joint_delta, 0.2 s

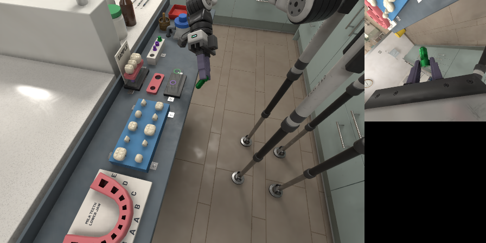R joints 53 81 -90 137 119 -53 -101, 471 249 1007, -38 72 -58, -26 -68 -68, 24. Torso joints 675. Base. Camera 378 669 1403, 21 -50 -84, -93 -37 -1

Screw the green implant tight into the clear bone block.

R520516500484521497565490
